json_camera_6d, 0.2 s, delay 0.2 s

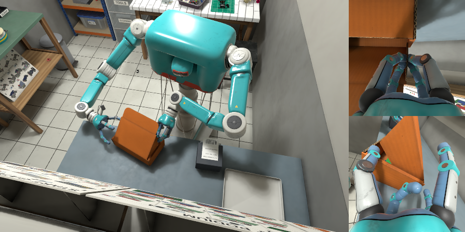R -299 78 1023, 86 51 -10, -51 82 -26, 124, tips 0 -69 123, 75 0 122, 0 68 123, 17 0 79. L -77 112 955, -44 90 2, 79 38 48, 1, tips 0 7 122, 6 0 122, 0 -7 122, -7 0 123. Base. Camera 1747, -2 -54 -84
{"right": {"position": [-0.299, 0.078, 1.023], "rotation": [0.054, -0.270, -0.961, -0.514, 0.818, -0.259], "gripper": 0.124, "thumb": [0.000, -0.069, 0.123], "index": [0.075, 0.000, 0.122], "middle": [0.000, 0.068, 0.123], "ring": [0.017, 0.000, 0.079]}, "left": {"position": [-0.077, 0.112, 0.955], "rotation": [-0.428, -0.228, 0.875, 0.789, 0.377, 0.484], "gripper": 0.001, "thumb": [0.000, 0.007, 0.122], "index": [0.006, 0.000, 0.122], "middle": [0.000, -0.007, 0.122], "ring": [-0.007, 0.000, 0.123]}, "base": [0.000, 0.000, 0.000]}

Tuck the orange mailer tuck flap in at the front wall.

{"right": {"position": [-0.280, 0.089, 1.019], "rotation": [0.031, -0.291, -0.956, -0.509, 0.819, -0.266], "gripper": 0.123, "thumb": [0.000, -0.069, 0.123], "index": [0.075, 0.000, 0.122], "middle": [0.000, 0.068, 0.123], "ring": [0.017, 0.000, 0.080]}, "left": {"position": [-0.077, 0.112, 0.955], "rotation": [-0.427, -0.221, 0.877, 0.792, 0.377, 0.481], "gripper": 0.000, "thumb": [0.001, -0.020, 0.100], "index": [-0.033, -0.001, 0.070], "middle": [0.003, 0.031, 0.082], "ring": [0.032, -0.001, 0.077]}, "base": [0.000, 0.000, 0.000]}
